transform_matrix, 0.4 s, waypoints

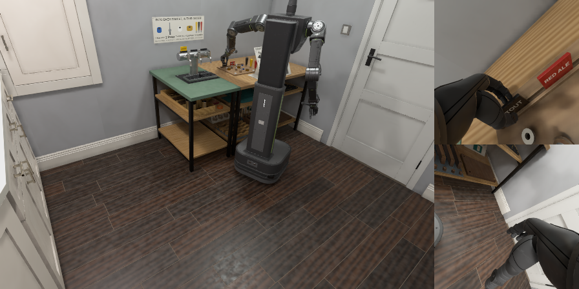R 163 -300 603, -7 -18 -98, 99 13 -10, 81, tips 13 -10 103, 18 89 104, 3 90 105, -11 90 102, -24 88 86. L 365 705 807, 0 -1 -100, -34 -94 1, 24, tips 12 -21 104, 20 -58 105, 6 -58 105, -9 -34 55, -18 -33 49. Base. Camera -1875 -669 1515, 71 45 -55, 56 -83 5
right matrix: -0.144 0.987 -0.072 0.163 0.975 0.129 -0.183 -0.300 -0.172 -0.096 -0.980 0.603; gripper: 0.081; thumb: 0.013 -0.010 0.103; index: 0.018 0.089 0.104; middle: 0.003 0.090 0.105; ring: -0.011 0.090 0.102; little: -0.024 0.088 0.086
left matrix: 0.939 -0.344 0.000 0.365 -0.344 -0.939 -0.005 0.705 0.002 0.005 -1.000 0.807; gripper: 0.024; thumb: 0.012 -0.021 0.104; index: 0.020 -0.058 0.105; middle: 0.006 -0.058 0.105; ring: -0.009 -0.034 0.055; little: -0.018 -0.033 0.049
base: 0.000 0.000 0.000

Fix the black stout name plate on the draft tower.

right matrix: -0.144 0.987 -0.072 0.164 0.975 0.129 -0.183 -0.300 -0.171 -0.096 -0.981 0.603
left matrix: 0.936 -0.352 0.000 0.365 -0.352 -0.936 0.000 0.706 0.000 0.000 -1.000 0.794; thumb: 0.012 -0.022 0.104
base: 0.000 0.000 -0.001
